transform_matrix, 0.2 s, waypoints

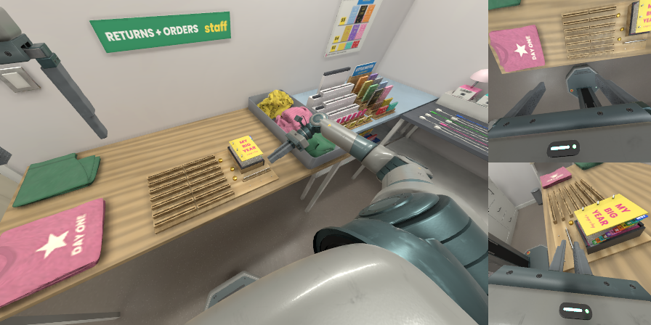R 525 -392 902, 7 83 -56, 87 -33 -37, 19. L 461 154 1279, 0 0 -100, 0 -100 0, 128. Base. Camera 124 -38 1464, 59 -31 -75, -46 -89 0
right matrix: 0.488 0.870 0.075 0.525 0.455 -0.326 0.828 -0.392 0.745 -0.370 -0.555 0.902; gripper: 0.019
left matrix: 1.000 0.000 -0.002 0.461 0.000 -1.000 0.002 0.154 -0.002 -0.002 -1.000 1.279; gripper: 0.128
base: 0.000 0.000 0.000

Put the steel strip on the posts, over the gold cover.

right matrix: 0.323 0.946 0.037 0.525 0.602 -0.236 0.763 -0.389 0.730 -0.224 -0.646 0.894
left matrix: 1.000 0.000 -0.002 0.461 0.000 -1.000 0.001 0.154 -0.002 -0.001 -1.000 1.279
